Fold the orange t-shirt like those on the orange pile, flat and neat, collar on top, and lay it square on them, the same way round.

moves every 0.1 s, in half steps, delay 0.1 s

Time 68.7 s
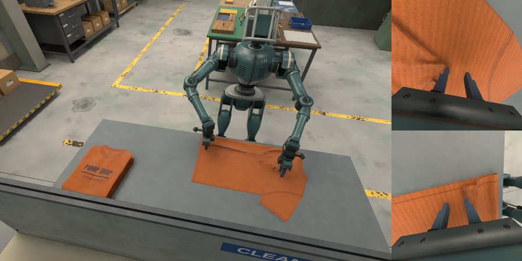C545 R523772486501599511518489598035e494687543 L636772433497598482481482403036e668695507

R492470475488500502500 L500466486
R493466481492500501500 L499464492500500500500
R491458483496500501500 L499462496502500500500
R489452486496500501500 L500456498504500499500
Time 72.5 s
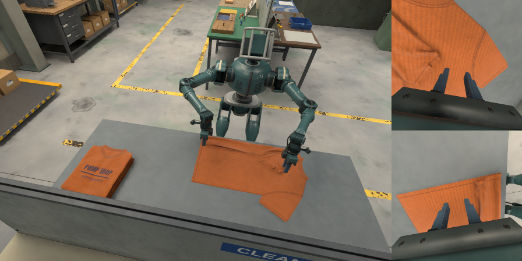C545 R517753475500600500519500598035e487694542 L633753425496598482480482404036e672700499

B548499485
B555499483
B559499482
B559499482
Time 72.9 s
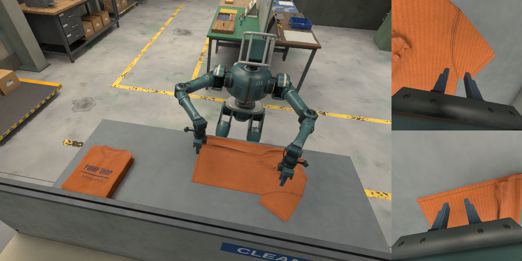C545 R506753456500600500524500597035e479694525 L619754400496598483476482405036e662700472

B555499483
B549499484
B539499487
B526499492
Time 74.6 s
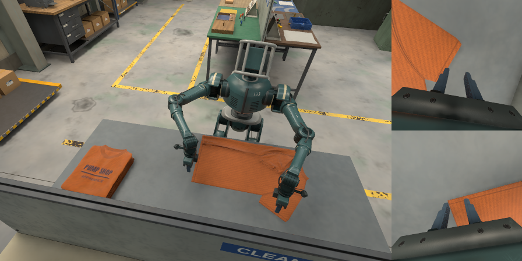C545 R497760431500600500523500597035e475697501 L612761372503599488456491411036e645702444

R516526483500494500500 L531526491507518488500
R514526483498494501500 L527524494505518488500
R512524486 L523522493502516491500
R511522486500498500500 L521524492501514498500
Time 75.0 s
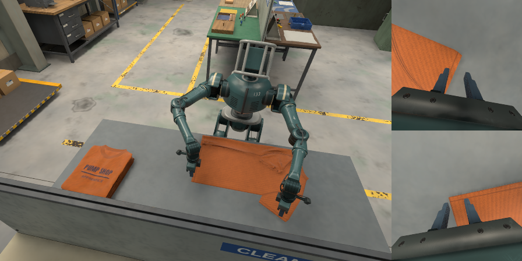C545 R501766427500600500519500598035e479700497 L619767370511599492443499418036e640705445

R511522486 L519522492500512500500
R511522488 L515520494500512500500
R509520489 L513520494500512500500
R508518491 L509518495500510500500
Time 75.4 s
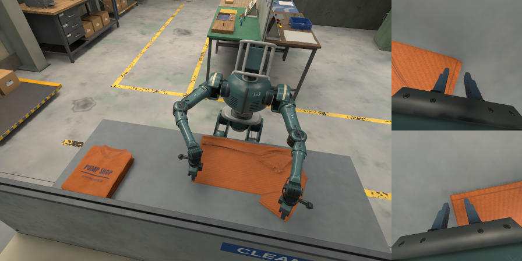C545 R503771425500600500518500598035e483703494 L623771369511599491435500424036e639708445

R505510494 L505510496500506500500
hold
R500500500 L500500500
hold
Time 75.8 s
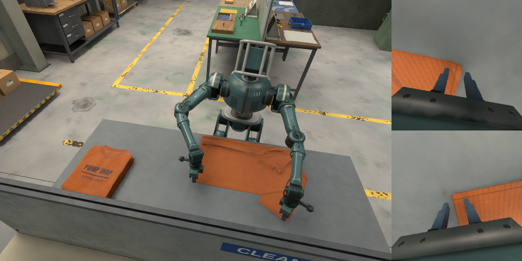C545 R504773424500600500518500598035e483704494 L624773368510599491432500426036e638708445

hold
hold
R501500502 L501500502
hold
R501498502
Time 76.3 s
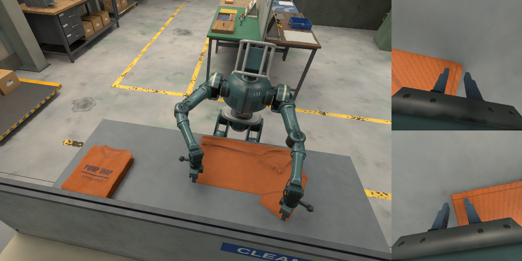C545 R504773424500600500518500598035e483704494 L624773369510599491432500426036e639708445

hold
R500500500
hold
R500506500 L500504500
R498512501 L500510500
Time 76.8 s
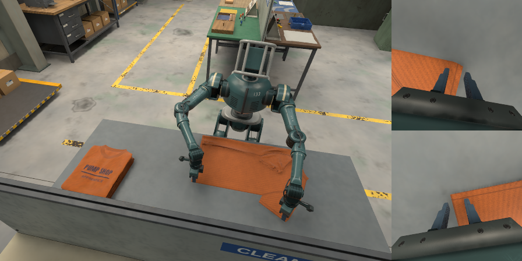C545 R504773424500600500518500598035e483704494 L624773369510599491432500426036e639709445

R498518501 L500516500
R498520501 L500518500
R498516501 L500514500
hold
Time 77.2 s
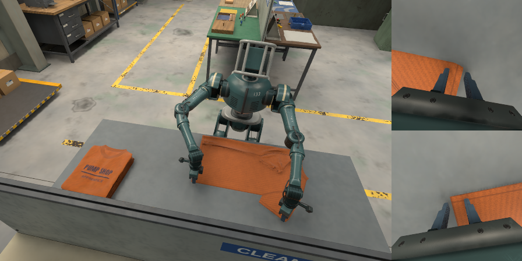C545 R504777424500600500518500598035e483706494 L624777369510599491432500426036e637710445

hold
hold
R500502500 L500502500
R500504500 L500504500
R498506501 L500506500
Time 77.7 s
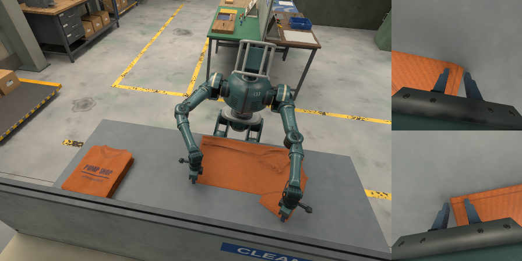C545 R503778424500600500518500598035e484706494 L624778369510599491432500426036e636711445

R500506500 L499506498
R500508500 L501506498
L502508499
L502510499
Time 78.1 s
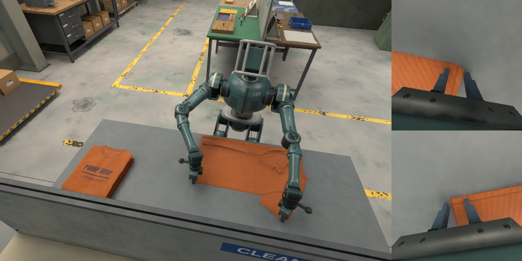C545 R503778424500600500518500598035e484707494 L624778368510599491432500426036e633711446

hold
R500508500
L501508498
hold
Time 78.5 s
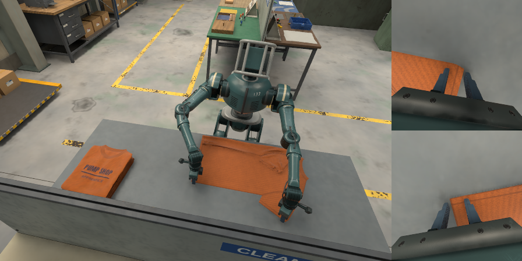C545 R503778424500600500518500598035e484707494 L624778368510599491432500426036e632711446

hold
R500508500500500500465 L502508499498500501464
hold
hold
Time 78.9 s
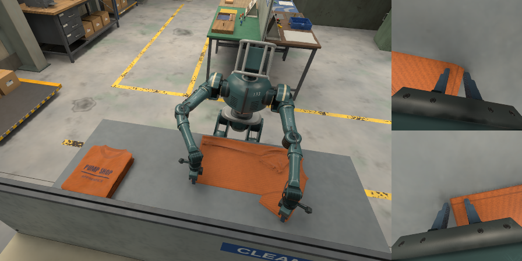C545 R504778424500600500518500598027e484707494 L625778369510599490432500426025e636711446

L497508497500500500500
hold
hold
hold
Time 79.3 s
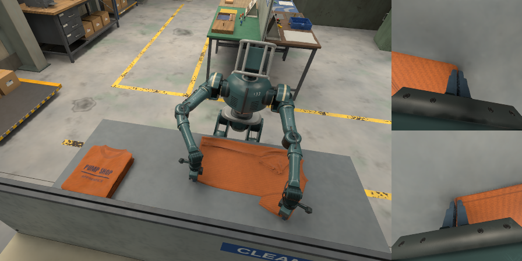C545 R504778424500600500518500598004e484707494 L624778368510599490432500426003e634711446

hold
L500510500
hold
hold
hold
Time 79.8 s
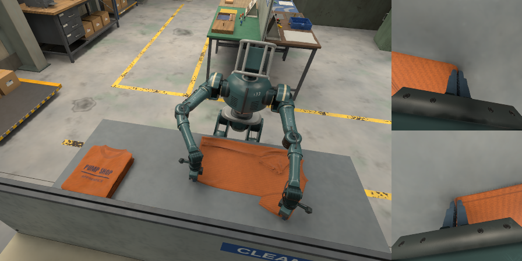C545 R504778424500600500518500598004e484707494 L624778368510599490432500426003e635711446

L500508500
hold
hold
L500510500
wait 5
R500506500 L501502502500498500500
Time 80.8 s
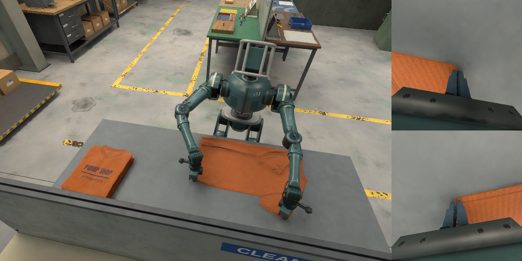C545 R504778424500600500518500598004e484707494 L624778368510599490432500426003e635711446

R499502502 L500494508500496500500
R499498504 L501486512499496498500
R500496506 L503478516499496498500
R502492506 L504474520500496500500
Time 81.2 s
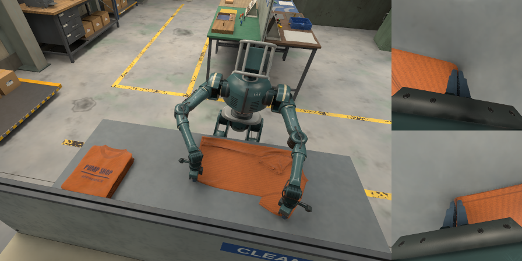C545 R504778425500600500518500598004e483706495 L624776370511599490434500425003e645709445

R502490508 L504474522500496500500
R502490508 L505474524500494500500
R501490510499500498500 L504472526502494499500
R501488510 L504468528499492498500
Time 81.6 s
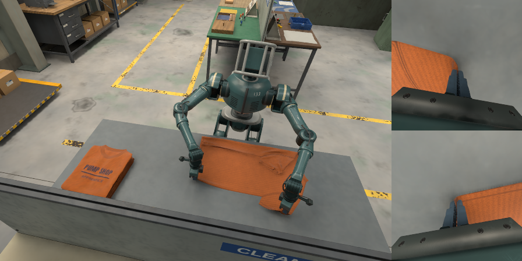C545 R504776427500600500518500598004e481705496 L625770375512599490437500422003e655705446

R501486512 L505464532499488496500
R504484513 L507462538499486496500
R502484514 L506460542499486496500
R503486516 L509460543499486496500
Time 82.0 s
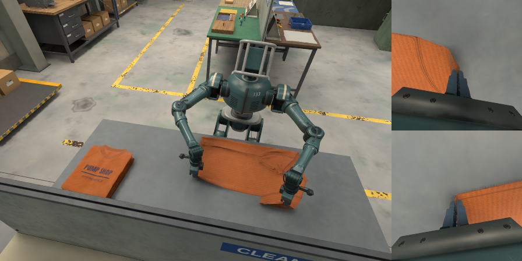C545 R505772429500600500518500598004e478703498 L626762383515598490444500417003e665700448

R503486516 L509460543499486496500
R503484516 L507460544499486496500
R503484516 L507458546499486496500
R503486516 L507458544499486498500
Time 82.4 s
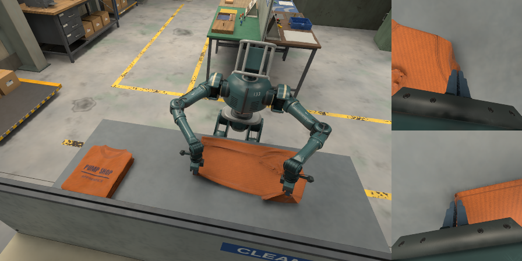C545 R505769433501600499518500598004e475701501 L628753393519598490453500412003e672696451

R503486516 L507460544499484498500
R503486516 L508462541501484496500
R502488514 L508466539501486496500
R501490512 L506470536499488498500
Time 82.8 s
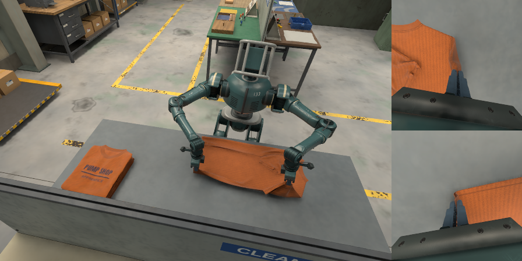C545 R506766436500600500518500598004e473699503 L630744402522597491464500407003e677692453

R501490512 L506474534500490500500
R503490512 L505476530500492500500
R503492512 L505478530501492498500
R501492510 L506480527501492498500
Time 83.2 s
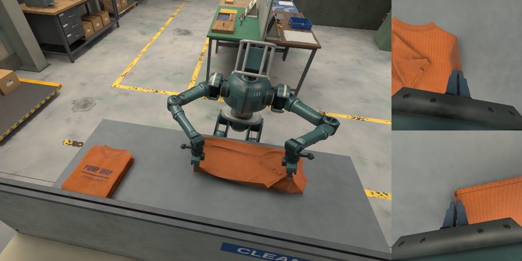C545 R506763439500600500518500598004e472698505 L631738410524597492471500404003e680691455

R501492510 L505482525500492500500
R503494510 L505484524500492500500e511484509
R502496506 L504486522499492498500e506482507
R499498504 L503492512
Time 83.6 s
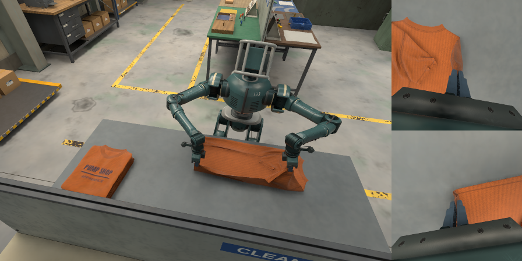C545 R507762441500600500518500598004e471698506 L632734415525597494477500403003e683688457

R501498502 L501498504502498499500
hold
hold
hold
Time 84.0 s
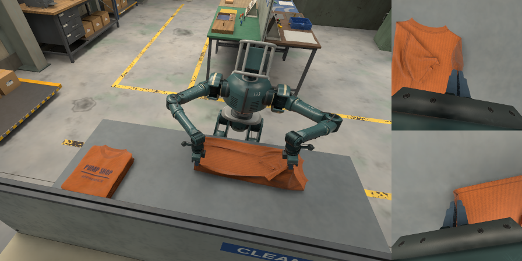C545 R507762442500600500518500598004e471697506 L632733417525597495478501402003e683688457

hold
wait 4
L499500498 B499500500
R499500498 L501500496 B499499501
R501500496 L502500493 B498497502
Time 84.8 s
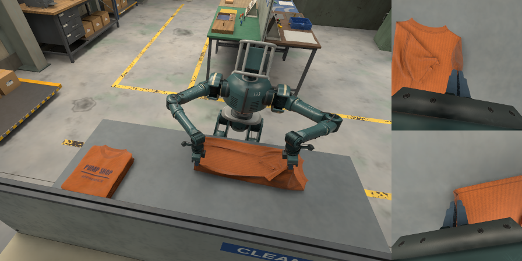C545 R507762442500600500518500598004e471697506 L632733416525597495478501402003e682688457

R503500495500502500500 L502500491 B497496502
R505500494 L501500489500502500500 B496495503
R504500493500502500500 L504500484 B495493504
R505500488500502500500 L505500480 B494492505
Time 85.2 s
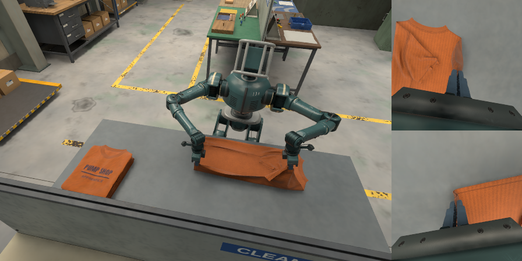C545 R507762442500600500518500598004e470698506 L633733416525597495478501403003e681688460

R505500488500502500500 L502500479498502501500 B494491505
R507500488500502500500 L504500478 B493490506
R506500486500504500500 L504500476500502500500 B492489506
R507500486 L503500472500504500500 B491488507
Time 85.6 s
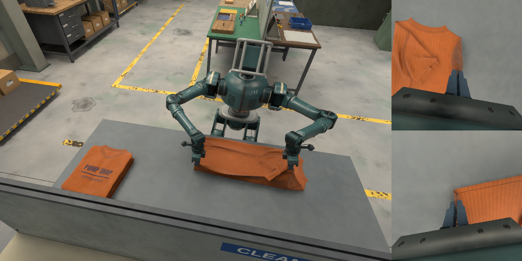C545 R507762441500600500518500598004e470698506 L633734416525597495479500402003e678688465

R507500486498504501500 L505500472 B491488507
R509500485 L505500472500502500500 B491488508
R508500483500502500500 L505500470500504500500 B491487508
R508500484500504500500 L505502470 B491487507
